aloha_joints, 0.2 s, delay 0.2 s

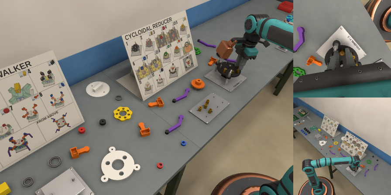R joints 11 -4 106 0 78 -90, 601 -107 82, 0 1 -100, -98 19 1, 20. Base. Camera -38 772 741, 63 -36 -69, -43 -90 7
[0.199, -0.071, 1.850, 0.007, 1.365, -1.578, 0.19, 0.000, 0.000, 0.000]

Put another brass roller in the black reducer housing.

[0.199, -0.073, 1.835, 0.007, 1.382, -1.579, 0.25, 0.000, 0.000, 0.000]
